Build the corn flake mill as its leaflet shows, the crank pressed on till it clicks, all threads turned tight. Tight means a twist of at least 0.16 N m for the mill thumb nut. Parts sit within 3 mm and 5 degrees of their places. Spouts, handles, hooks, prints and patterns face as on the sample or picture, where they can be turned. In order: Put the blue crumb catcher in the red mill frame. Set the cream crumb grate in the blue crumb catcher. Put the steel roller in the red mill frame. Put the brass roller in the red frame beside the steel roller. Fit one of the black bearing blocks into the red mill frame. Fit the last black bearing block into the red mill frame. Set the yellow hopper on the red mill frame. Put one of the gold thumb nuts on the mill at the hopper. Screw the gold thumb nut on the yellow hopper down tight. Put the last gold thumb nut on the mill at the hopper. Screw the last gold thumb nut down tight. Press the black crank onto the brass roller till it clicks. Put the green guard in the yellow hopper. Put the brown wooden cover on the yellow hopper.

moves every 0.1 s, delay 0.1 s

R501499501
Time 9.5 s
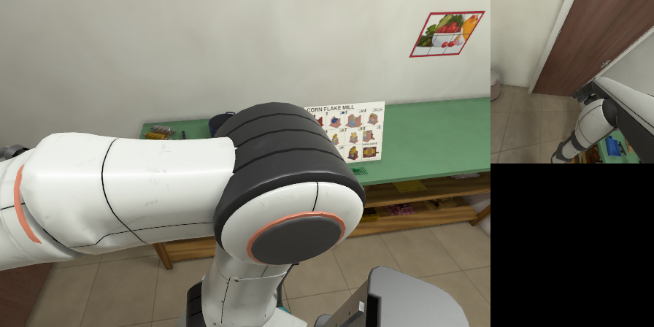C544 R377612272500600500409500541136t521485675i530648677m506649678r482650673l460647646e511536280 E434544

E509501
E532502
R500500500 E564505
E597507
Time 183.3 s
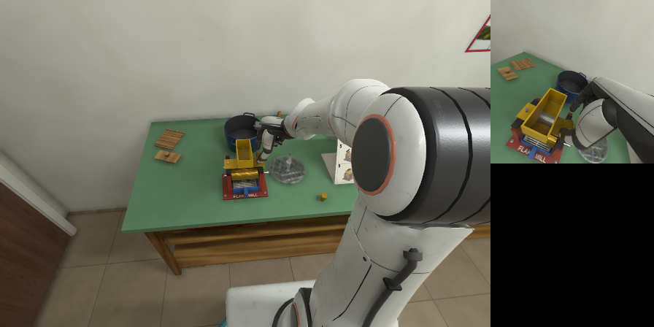C548 R517651399473596498490500599030t526529677i522600678m509562605r486557594l470555585e541535281 E495548

R493498497t498509499
R504498490t498508499
R518499488t498506499
R528499504
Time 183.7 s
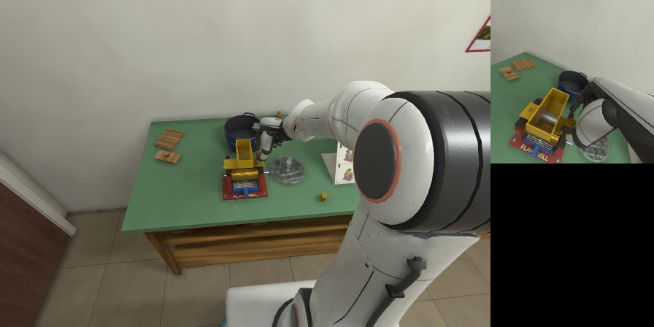C548 R518651396473596498490499600022t523537676i522600678m509562605r486557594l470555585e542534278 E495548

R528499524t499498500
R510500531t499496500
R490500524
R483499506t500497500
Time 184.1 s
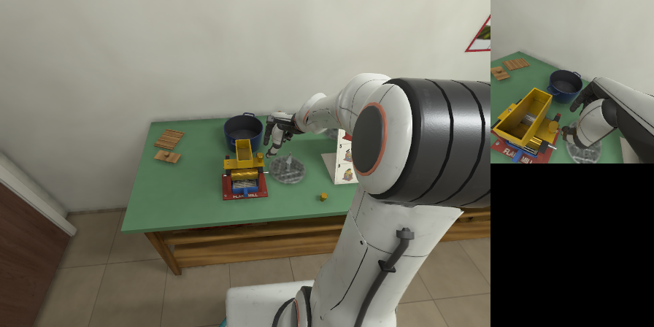C548 R524651405472596497490500599025t521535676i522600678m509562605r486557594l470555585e543536286 E495548

R488499490
R496499488t500499501
R501499493t504496501
R501500493t505495502
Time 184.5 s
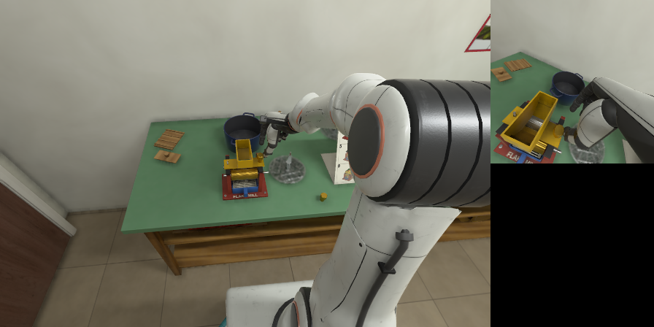C548 R521651404473596498490499599023t518537676i522600678m509562605r486557594l470555585e542536286 E495548

R498500491t506494501
R497500491
R497500493t508495501
R496500493
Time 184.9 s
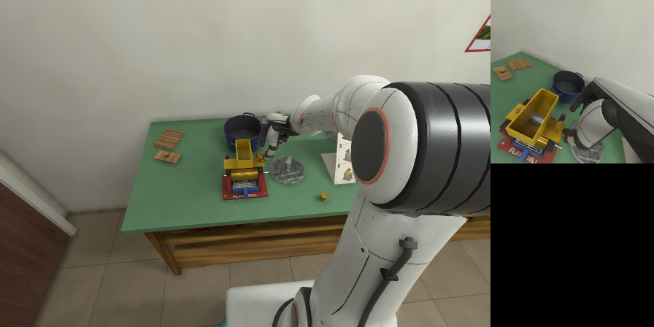C548 R521651402473596498490499599029t518531676i522600678m509562605r486557594l470555585e542535284 E495548

R495500494t508500501
R494500495t506503500
R495500496t505505500
R496500497t503507499
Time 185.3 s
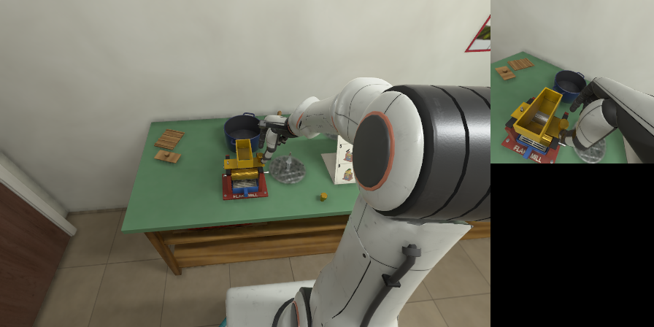C548 R519651400473596498490499599033t524526678i522600678m509562605r486557594l470555585e542535282 E495548

Rt502508499
Rt501508499
Rt500508499
Rt500509499
R496499499t500510499
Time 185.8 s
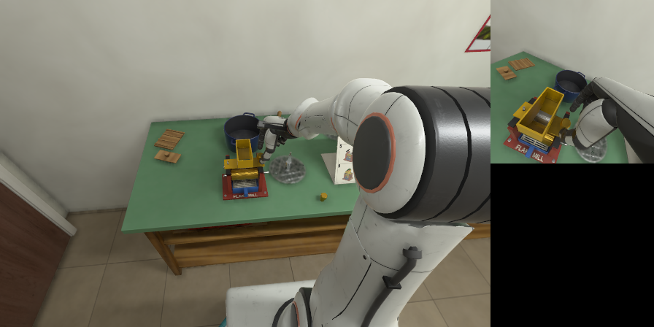C548 R519651399473596498490500599031t524529677i522600678m509562605r486557594l470555585e542535282 E495548

R493498498t499510499
R493499500t500510498
R495499503t501510498
R494499502
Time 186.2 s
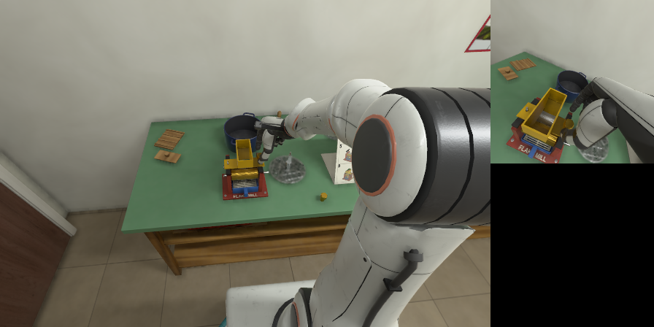C548 R517651399473596497490500599029t522530677i522600678m509562605r486557594l470555585e541535281 E495548

R493498498t500511498
R504498491t500511498
R517498489t500510499
R528498504t499506499
